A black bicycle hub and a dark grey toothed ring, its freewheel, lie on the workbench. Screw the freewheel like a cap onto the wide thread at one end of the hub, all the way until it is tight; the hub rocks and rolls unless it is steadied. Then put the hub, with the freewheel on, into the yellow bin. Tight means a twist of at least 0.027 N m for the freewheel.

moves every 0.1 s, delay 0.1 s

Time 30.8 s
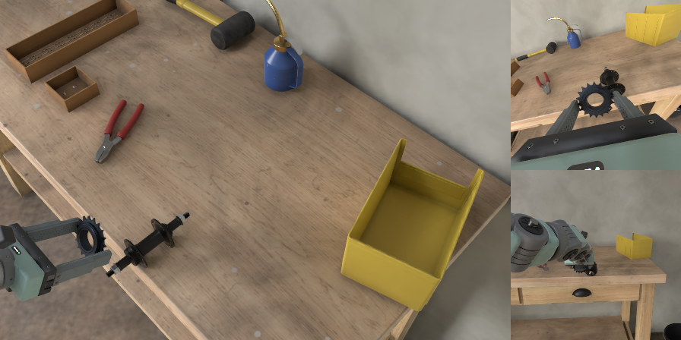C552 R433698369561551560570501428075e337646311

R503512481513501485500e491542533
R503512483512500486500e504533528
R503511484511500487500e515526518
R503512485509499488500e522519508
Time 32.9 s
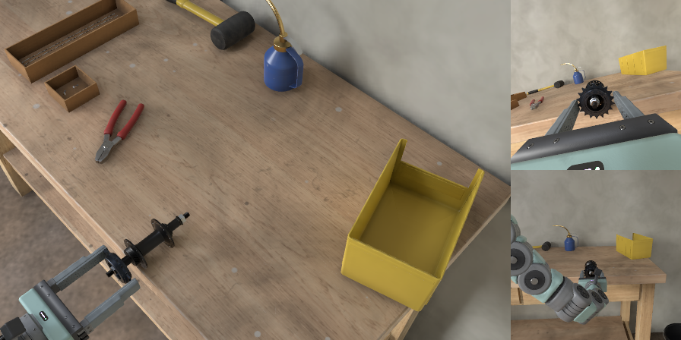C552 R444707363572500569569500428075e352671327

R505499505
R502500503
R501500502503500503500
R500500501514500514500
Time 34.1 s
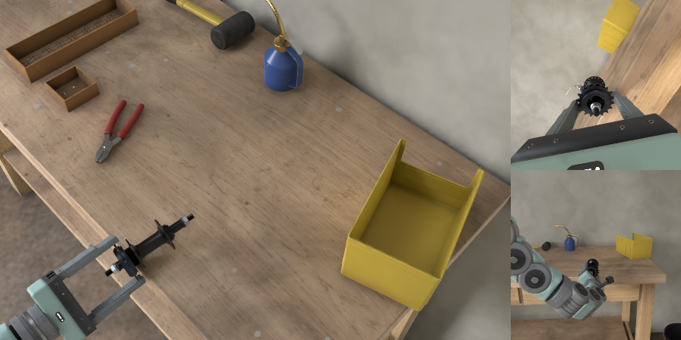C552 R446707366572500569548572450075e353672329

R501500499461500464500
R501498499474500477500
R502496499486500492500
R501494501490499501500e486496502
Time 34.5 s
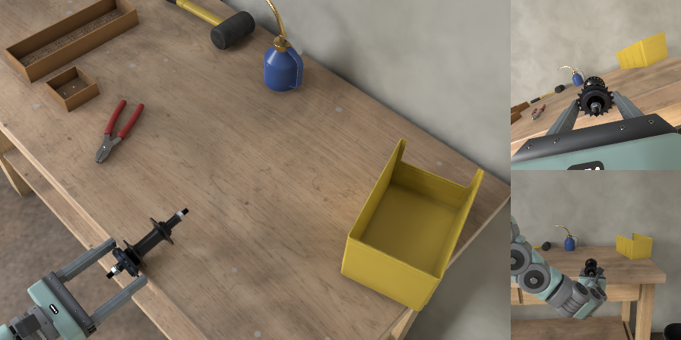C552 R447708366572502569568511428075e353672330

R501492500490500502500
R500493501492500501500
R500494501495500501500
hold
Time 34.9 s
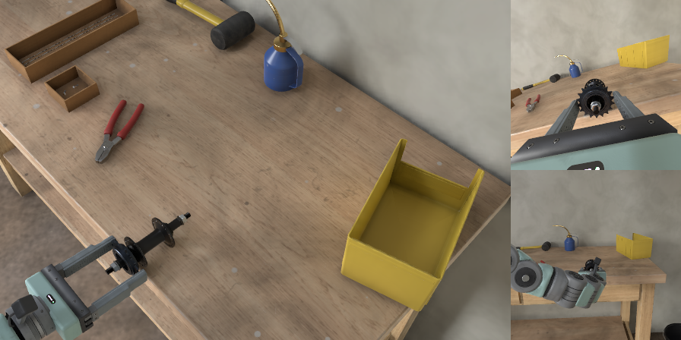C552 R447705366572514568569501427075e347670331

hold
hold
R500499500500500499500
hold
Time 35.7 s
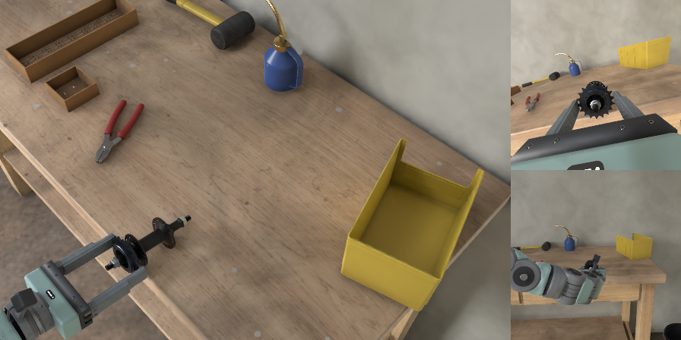C552 R447704367572516568569500427075e346669332

R496499538500499501500
R488499543499499501500
R481500540499500501500
R472500540499499501500e471499522
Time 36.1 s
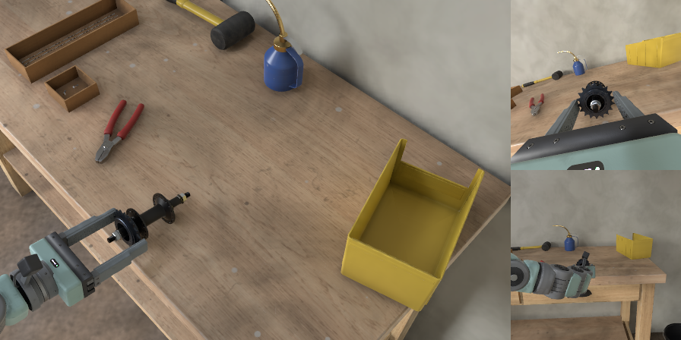C552 R445704381572518567569500427075e342670341

R469500537499499501500
R467500534499499501500
R470500532500499502500
R478500524500499501500
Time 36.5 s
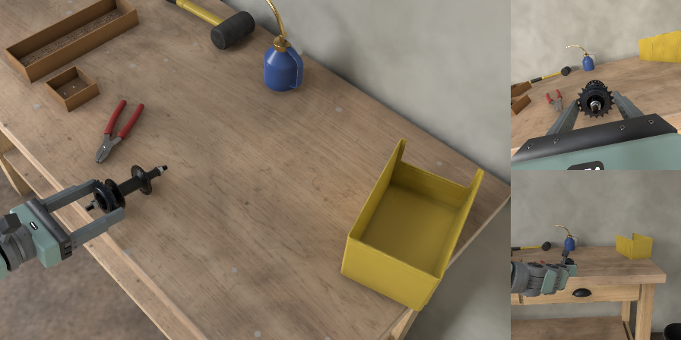C552 R432704397571521567569500427075e328669351

R486500516
R493500508
hold
hold
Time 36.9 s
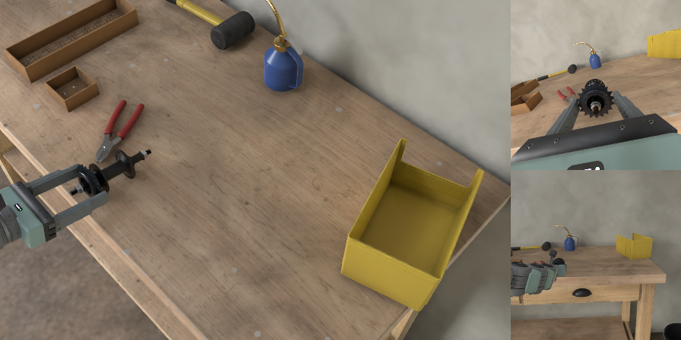C552 R425704404571522567569500428075e321668356

R500500500500500500500
hold
R500500500500500500500
hold
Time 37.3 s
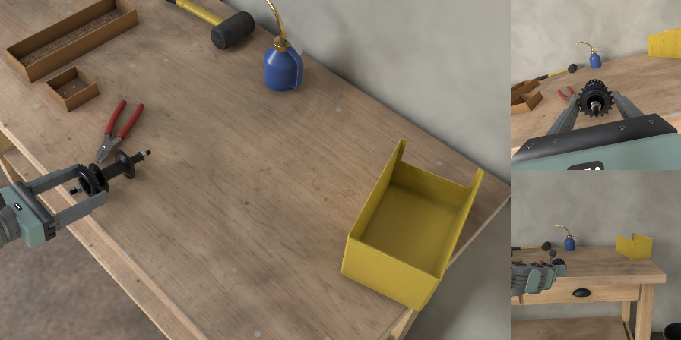C552 R425705404571522567569500428075e321668356

R505500495
R512500487
R523499476500500499500
R533499466501500499500
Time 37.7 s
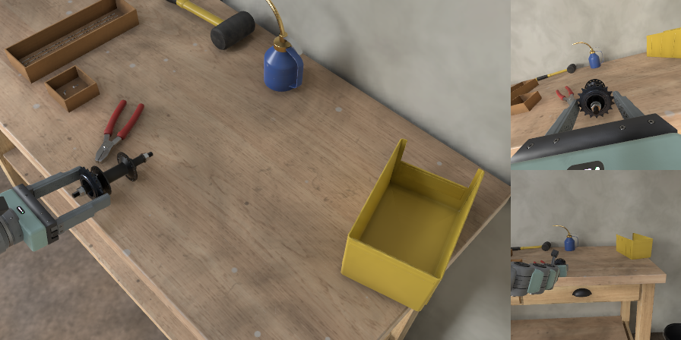C552 R427705402570522568569500428075e324668354

R541498458501501499500
R542499456501501499500
R540499457500501499500
R540499457500501499500
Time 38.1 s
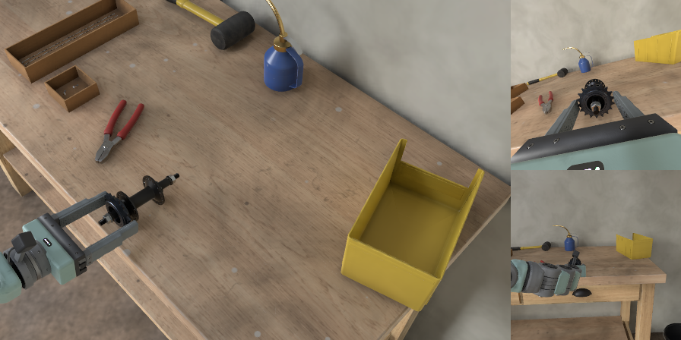C552 R443705386570519569570501428075e340670344

R539499457500501499500
R540499457501501499500
R539498458
R538499460500501499500
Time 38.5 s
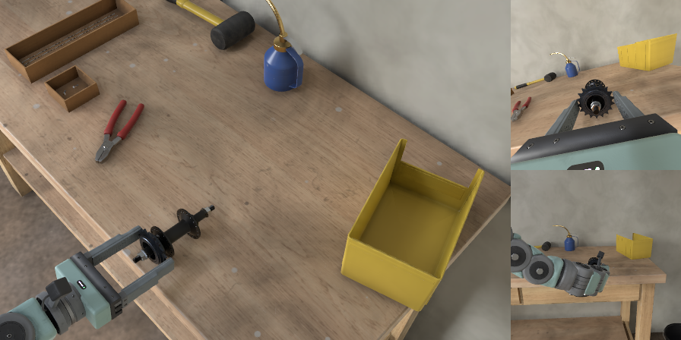C552 R460705368571517569569500428075e360668331

R525499474
R504499496
R481501521
R466502536500500501500e457515526
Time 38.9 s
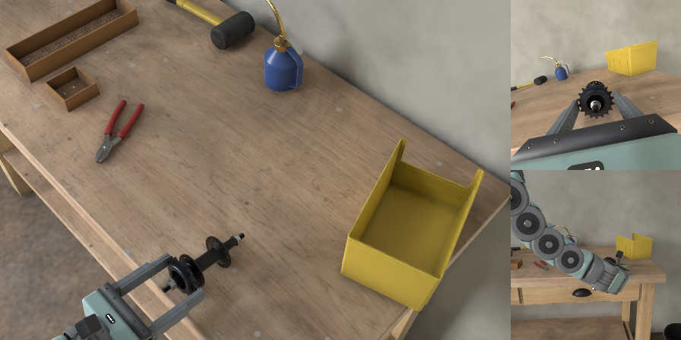C552 R471704357572516568569500427075e372663322

R460501543
R457501546
R458500545500499500500
R459500544
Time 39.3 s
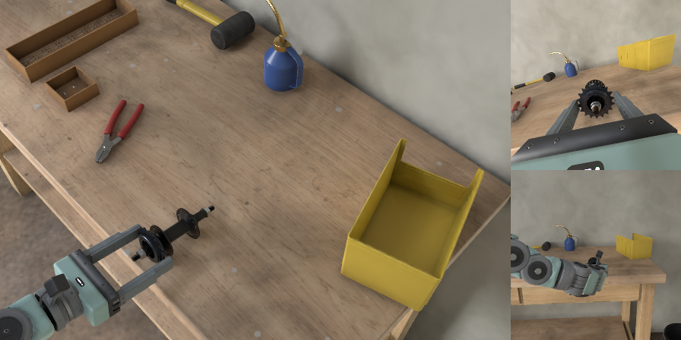C552 R455704373572518567568500427075e353669335

R458500544500499501500
R459500544
R462500541500499501500
R466499536e468497520
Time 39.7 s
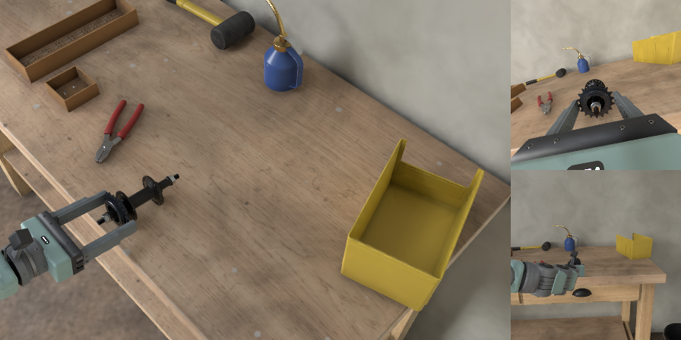C552 R438705391572520567568500427075e333670348

R483499518
R507499492
R529498471500499499500
R539498460
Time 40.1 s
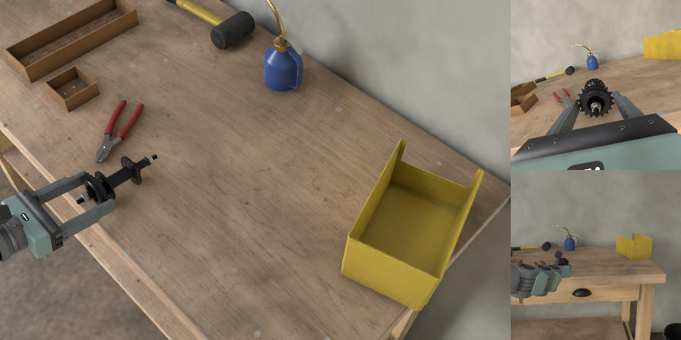C552 R430705399571520568569501428075e327669352

R540499457501501499500
R541499456
R540499457500501499500
R539499458
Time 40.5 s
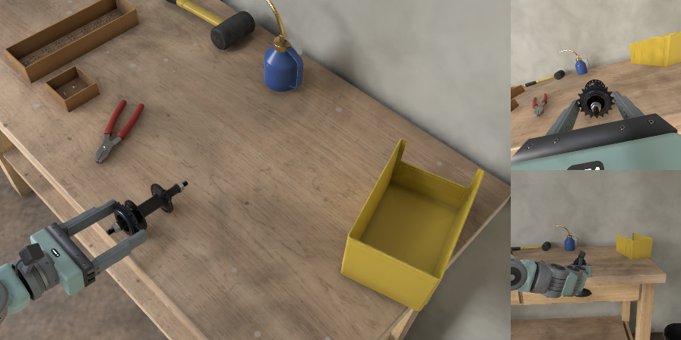C552 R447705382571517568569501428075e345670341

R540499457500501499500
R540499457501501499500
R535499463
R526500473
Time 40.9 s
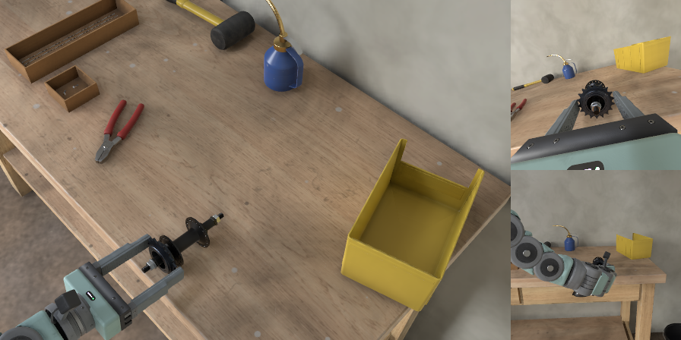C552 R464704364571515569569500428075e365666327

R506500494
R482500518
R464502538500500501500
R459501543e450514531
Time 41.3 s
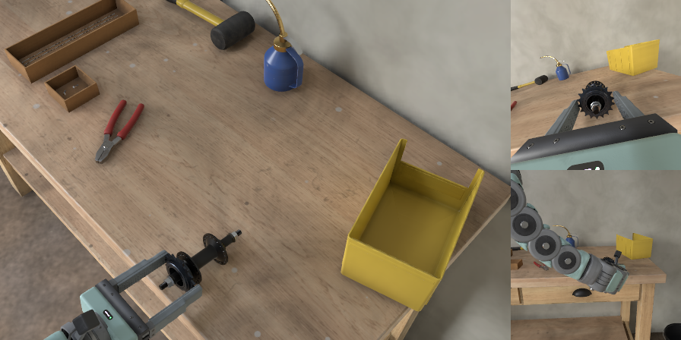C552 R468704360571517568569500428075e369665325

R459500544500499500500e452510529
R459500544e454508529
R460500543500499500500
R459500544500499501500
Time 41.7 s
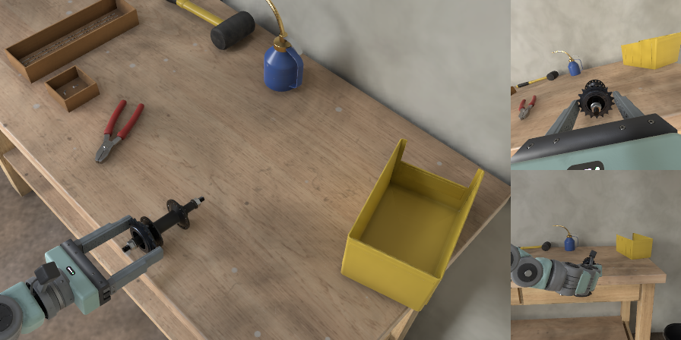C552 R451705378572518567569500427075e348669338

R460499544
R460500543
R465500538500499500500
R473500529
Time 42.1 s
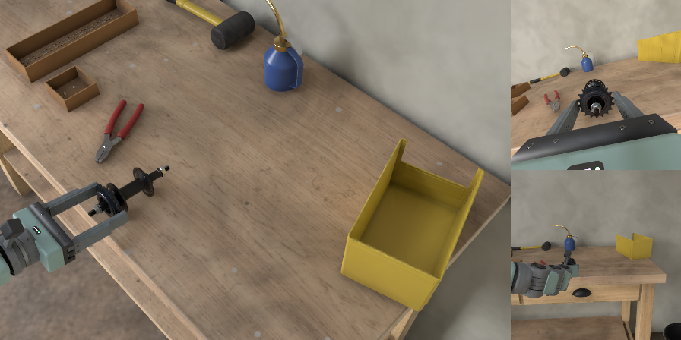C552 R433705396571520567569500427075e329670351

R483499518e484497508
Re493498500
hold
hold
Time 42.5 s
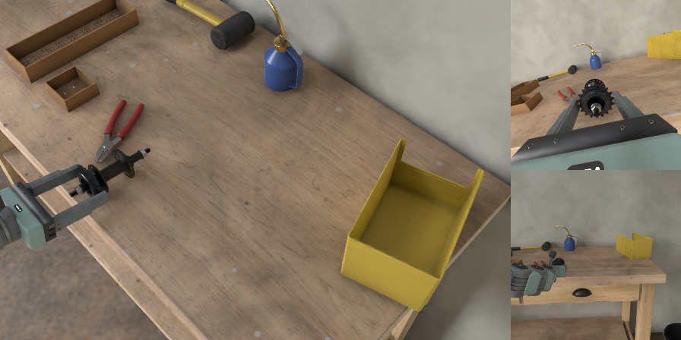C552 R425705404571520568569500428075e322668356

hold
hold
R500498502
hold
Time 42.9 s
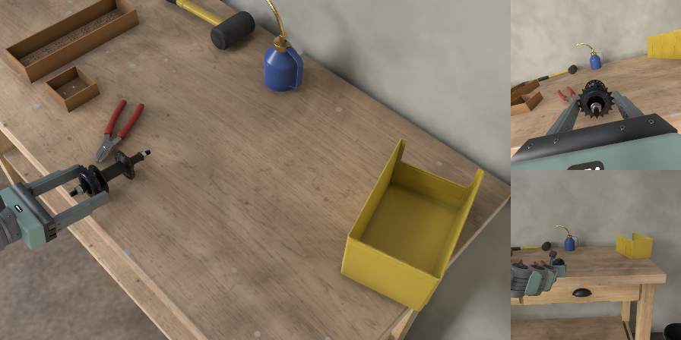C552 R425705404571520568569500428075e322668355

R500499501
hold
hold
R508499491
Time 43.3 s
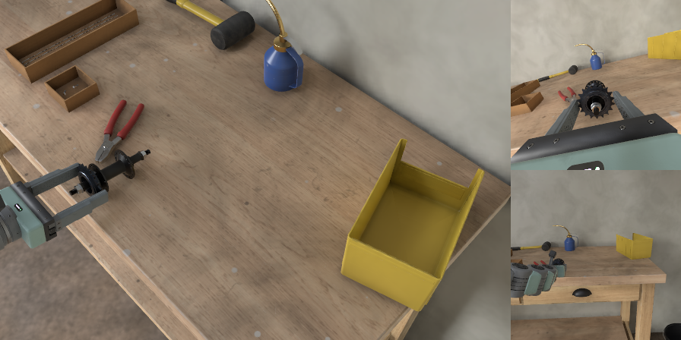C552 R425704405571520568569500428075e322668356

R518499481
R530499469
R537499461500501499500
R541499456501501499500
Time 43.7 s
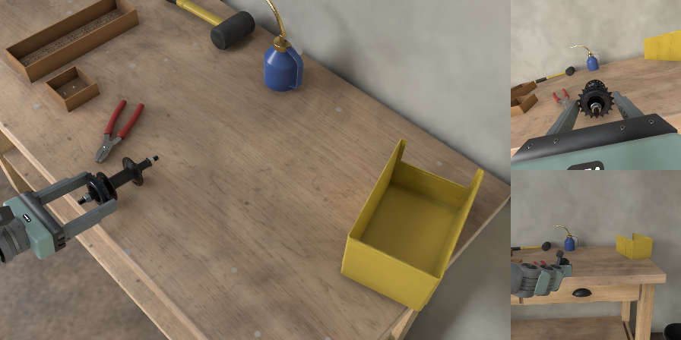C552 R432704398570520568570500428075e328669351

R540499457
R540499456500501500500
R539499457500501499500
R539499458
